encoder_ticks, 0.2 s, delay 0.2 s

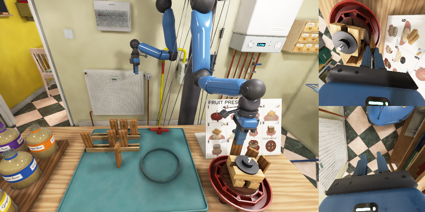R joints 14 -22 133 0 -111 -14, 284 -267 184, 0 0 -100, 0 100 0, 30. L joints 84 12 99 -2 -104 65, 123 661 185, -2 11 -99, -51 -86 -9, 11. Torso joints 813. Base. Camera 625 925 617, -37 -76 -53, -91 41 5
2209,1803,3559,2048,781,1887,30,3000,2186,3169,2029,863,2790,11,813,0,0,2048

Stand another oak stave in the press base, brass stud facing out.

2210,1804,3559,2048,781,1886,30,3005,2219,3115,2037,842,2788,0,813,0,0,2048
